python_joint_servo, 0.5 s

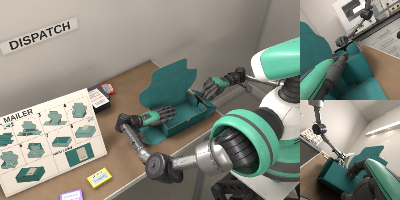R joints 16 45 -27 79 141 -68 -104, 439 -168 56, 15 76 -63, 12 62 77, 41, tips 15 19 124, 24 75 125, 7 74 125, -10 40 66, -21 39 60. L joints 41 27 -41 58 110 -82 -89, 467 97 3, -18 -46 -87, 4 88 -47, 27, tips 50 -106 74, 27 -142 99, 4 -154 102, -18 -145 97, -40 -123 86. Torso joints 327. Base. Camera -246 799 1137, 54 -48 -69, -65 -76 1
right.servo_j([0.285, 0.794, -0.472, 1.384, 2.458, -1.193, -1.811])
right.gripper.move(0.041)
right.move_thumb(0.015, 0.019, 0.124)
right.move_index(0.024, 0.075, 0.125)
right.move_middle(0.007, 0.074, 0.125)
right.move_ring(-0.010, 0.040, 0.066)
right.move_little(-0.021, 0.039, 0.060)
left.servo_j([0.710, 0.477, -0.709, 1.015, 1.915, -1.434, -1.548])
left.gripper.move(0.027)
left.move_thumb(0.050, -0.106, 0.074)
left.move_index(0.027, -0.142, 0.099)
left.move_middle(0.004, -0.154, 0.102)
left.move_ring(-0.018, -0.145, 0.097)
left.move_little(-0.040, -0.123, 0.086)
torso.move(0.327)
base.move(0.000, 0.000, 0.000)

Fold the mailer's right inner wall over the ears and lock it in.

right.servo_j([0.311, 0.785, -0.505, 1.453, 2.401, -1.109, -1.737])
right.gripper.move(0.039)
right.move_thumb(0.015, 0.020, 0.124)
right.move_middle(0.006, 0.074, 0.125)
left.servo_j([0.701, 0.472, -0.710, 0.996, 1.916, -1.436, -1.560])
left.gripper.move(0.029)
left.move_thumb(0.054, -0.104, 0.075)
left.move_index(0.027, -0.144, 0.096)
left.move_little(-0.040, -0.122, 0.086)
